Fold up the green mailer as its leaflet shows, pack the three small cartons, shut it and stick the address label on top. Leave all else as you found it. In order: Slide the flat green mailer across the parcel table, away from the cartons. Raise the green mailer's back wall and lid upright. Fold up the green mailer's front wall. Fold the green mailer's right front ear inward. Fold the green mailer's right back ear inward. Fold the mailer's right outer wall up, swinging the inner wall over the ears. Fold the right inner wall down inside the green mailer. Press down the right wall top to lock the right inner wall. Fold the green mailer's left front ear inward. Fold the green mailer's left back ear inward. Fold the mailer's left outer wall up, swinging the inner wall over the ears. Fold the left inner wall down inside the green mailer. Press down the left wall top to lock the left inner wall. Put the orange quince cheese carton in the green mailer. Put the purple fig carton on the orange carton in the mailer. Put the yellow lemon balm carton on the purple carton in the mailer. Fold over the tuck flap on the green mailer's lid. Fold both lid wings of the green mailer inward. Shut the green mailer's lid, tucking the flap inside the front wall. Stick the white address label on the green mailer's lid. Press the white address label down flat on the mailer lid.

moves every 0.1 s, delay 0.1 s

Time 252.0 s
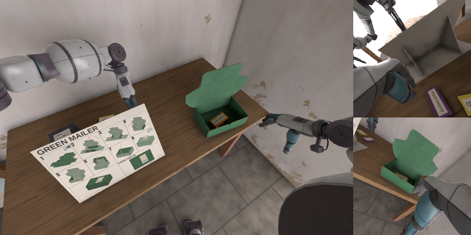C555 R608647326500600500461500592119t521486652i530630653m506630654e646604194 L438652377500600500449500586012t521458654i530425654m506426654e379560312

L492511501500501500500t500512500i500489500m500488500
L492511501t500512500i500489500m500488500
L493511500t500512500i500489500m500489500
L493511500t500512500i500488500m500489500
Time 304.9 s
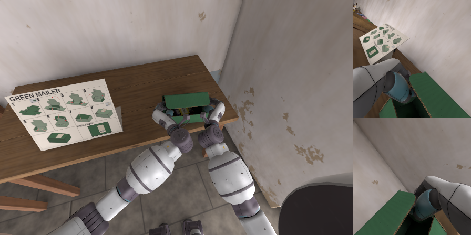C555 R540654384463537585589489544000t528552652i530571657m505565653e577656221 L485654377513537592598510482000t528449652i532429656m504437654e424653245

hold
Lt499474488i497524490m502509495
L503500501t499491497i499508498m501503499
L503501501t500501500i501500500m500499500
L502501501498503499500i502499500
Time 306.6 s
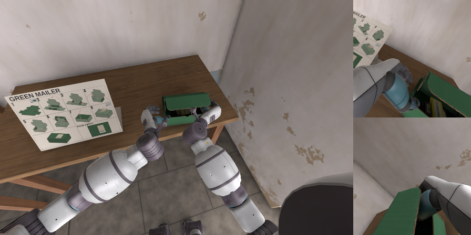C555 R540655384487535593599499514000t526551652i531568656m505568654e574657233 L478652362549558566577507437056t521480653i529403653m506405655e384637239

L483468499493511509500i501494501e463467520
L489467508492512510500t500504500m500495500e469466530
L493467512491513510500t500500499e474465536
L495468512491513511500t500499500e478466537
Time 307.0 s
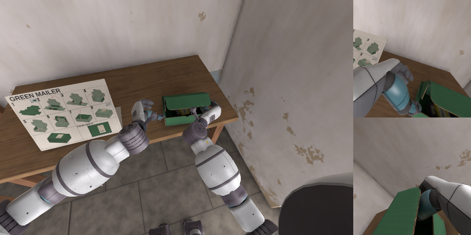C555 R540655384488536593599499514000t527551652i531568656m507568654e574657233 L473640363549570552565509425070t521488653i530397654m506397655e371624249

L500470512491513511500e485469538
L505475512491513511500e492472540
L511481513490513511500
Rt503533483m500488493 L515485513490512512500
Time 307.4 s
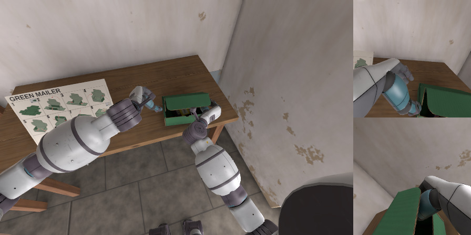C555 R540655384488536593599499514000t527551652i531568656m507568654e574657232 L474630366545583533549508413070t521487653i530397654m506397655e367613264

L521489513490512512500
L525493513490511512500
L529496513490511512500
L531497513490511512500e531485547
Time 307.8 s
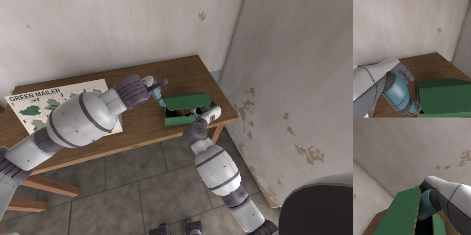C555 R540655384488536593599499514000t527551652i531568656m506568653e574657232 L483627371534593515534502406070t521487653i530397654m506397655e376607283

L533499513490510512500e533484547
L533499514490510512500e536483545
L533501513489510512500
L532499513490511512500
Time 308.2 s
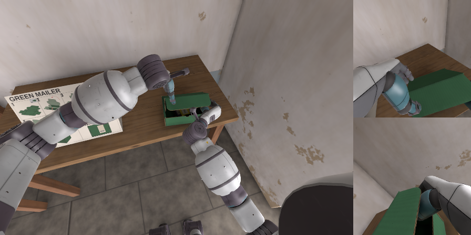C555 R540655384488536593599499513000t527551652i531568656m506568653e574657232 L496627375519598497520493402070t521487653i530397654m506397655e390601301

Rt504534483m501487493 L533500513490511512500
L530500512491510511500
L520500508494506507500
L508500503
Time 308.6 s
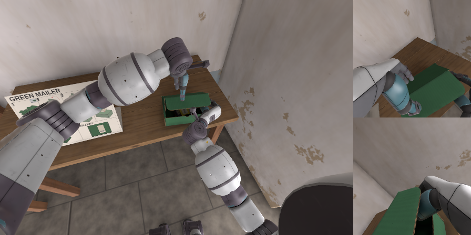C555 R540655384488536593599499514000t527551652i531568656m506568653e574657232 L506627379503598483509483402070t521487653i530397654m506397655e405595313

hold
hold
hold
hold
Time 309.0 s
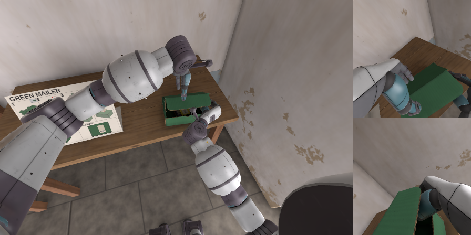C555 R540655384488536593599499514000t527551652i531568656m506568653e574657232 L507627379503598483509483402070t521487653i530397654m506397655e406595314

Rt505534482 L501501501
hold
L500501501
hold
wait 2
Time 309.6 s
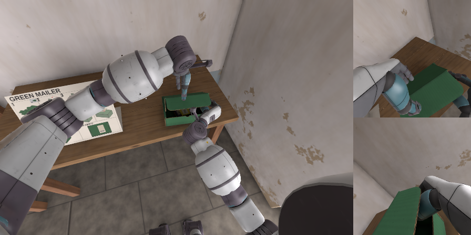C555 R540655384488536593599499514000t527551652i531568656m506568653e574657232 L507627379503598483509483402070t521487653i530397654m506397655e406595314

L500510500500499500500
L500519500e499505496
L500525499500499500500
L500521500
L500515499500499500500
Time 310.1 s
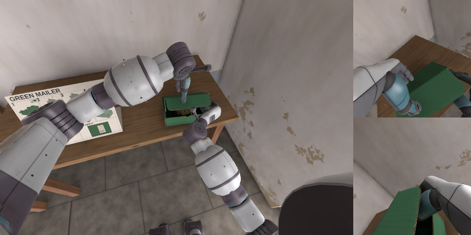C555 R540655384488536593599499514000t527551652i531568656m506568653e574657233 L507634379503598483510483402070t521487653i530397654m506397655e406598312

L500506500
hold
R500500501498500501500
Rt506534482
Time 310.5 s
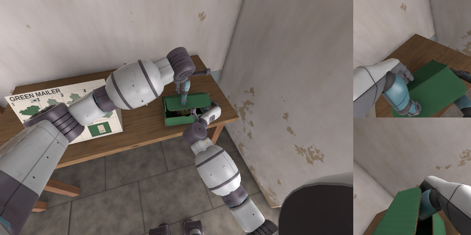C555 R540656384487535593599499514000t527551652i531568656m506568653e574657232 L507637379503598482511482402071t521488653i530397654m506397655e406599312

hold
Rt505526488i498479491m501490494 Lt501498500
Rt501509497i499493498m500496499
R500500500t500499500i500501500m500501500
hold
Rm500501499 Lt501498500
R500500500t500500499i500500499
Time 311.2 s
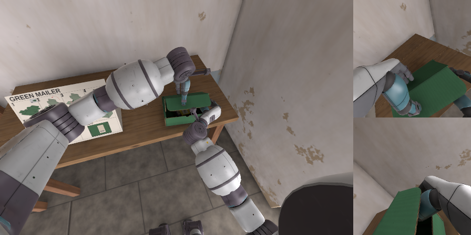C555 R540656384487536593599500514001t527549652i531570656m506571654e574657232 L507637379503598482511482402071t521488653i530397654m506397655e406599311

Rt500497499i500502499m500502499
Rt498492500i499509499m500507500 Lt502497500
Rt495486501i499514499m500512500
Rt494481502i499513499m500514501
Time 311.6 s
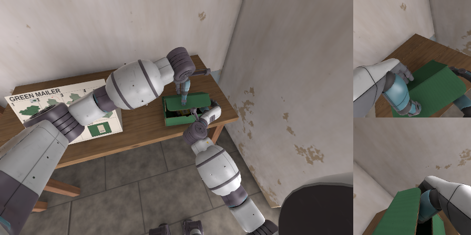C555 R540656384487536592599500514020t524540652i530580655m506580653e574657232 L507637379503598482511482402070t521487653i530397654m506397655e406599311

Rt494479501i499510499m500512501
Rt496478500i499508500m500510501
Rt497479498i500508500m500510500
Rt499481498i500509500m500510500
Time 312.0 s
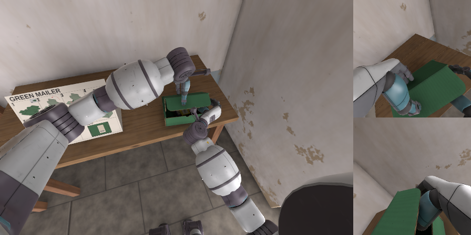C555 R540656384487536592599500514053t519517653i530590655m506592655e574657232 L506637379503598482511482402069t521487653i530397654m506397655e406599311

Rt500483498i500510500m500511500
Rt501485498i500511500m500510500
Rt502491499
Rt502498500i500504500m500502500
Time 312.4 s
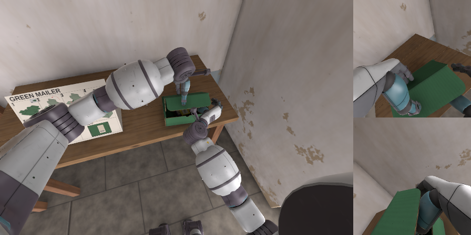C555 R540656384487536592599500514084t519499650i530602655m506604654e574657232 L506637379503598482511482402069t521486653i530397654m506397655e406599311

R500500499t503504501 Lt501499500
R501500496t502507501
R503500490t502509501 Lt501500500
R506500480t501508501
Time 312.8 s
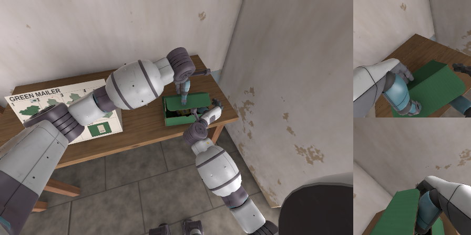C555 R541656382487536592599500514077t522505651i530603655m506604654e575657230 L507637379503598482511482402069t522486653i530397654m506397655e406599311

R508500470t501506501e512497473
R511500463t500504501e517495467
R515500464t499503501e520493467
R528500477499498499500e530489474 Lt500501500
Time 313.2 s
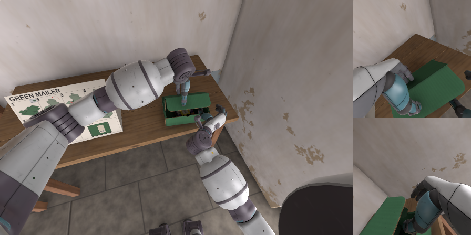C555 R545655368487537592599500514071t522512653i530603655m506604654e581655218 L507637379503598483511483402069t522486653i530397654m506397655e406599311

R540499492497496497500e543486486
R537497505494491494500e550483501
R525496511491488492500e552482512 Lt499501500
R514494515490486491500e550481521
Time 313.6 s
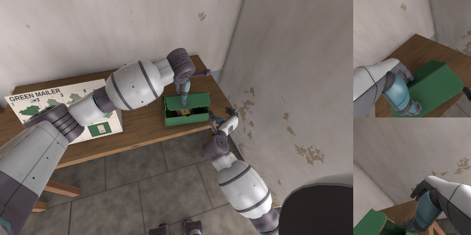C555 R558655368480544587597495525070t521513653i530603655m506603654e599648217 L506637379503598483511483402070t522487653i530397654m506397655e406599311

R509494515489485490500
R507494515489485490500
R507493516490485491500
R508494516490485491500e546470531
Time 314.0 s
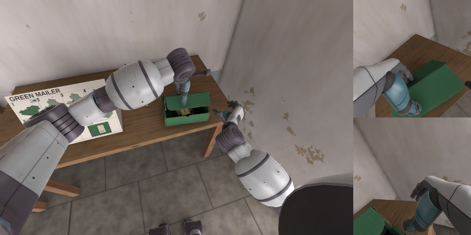C555 R561653374469561573587486548070t521513653i530603655m506603654e618640227 L507637379503598483511483402070t521487653i530397654m506397655e406599311

R508494516490485491500e546466534
R507494516489485490500
R506495516489484490500
R505494516490484491500
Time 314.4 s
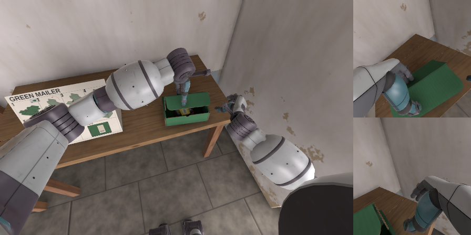C555 R563652379465574558574484565070t521513653i530603655m506603654e635626241 L506637379503599483511483402070t521487653i530397654m506397655e406599311

R504496516491484491500
R503496517492484491500e527463533
R502497517492483491500
R501498517492483492500
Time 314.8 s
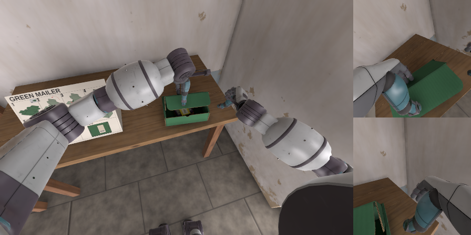C555 R565651385465584541555484582070t521513653i530603655m506603654e646612254 L507637379503599483511483402070t521487653i530397654m506397655e406599311

R500499517493483493500
R498501517494482493500 Lt500499500
R497502518494481493500
R495503518495481494500
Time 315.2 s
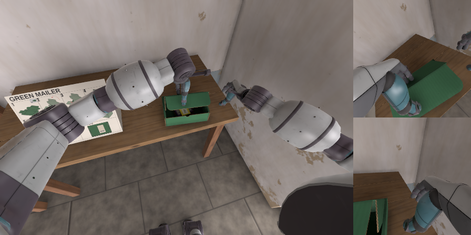C555 R564652391466591524531487594070t521513653i530603655m506603654e650601266 L507637379503599483511483402070t521487653i530397654m506396655e406599311

R494504518496481494500
R491506517497481495500
R490507517498480496500 Lt500500501
R489508517499480497500
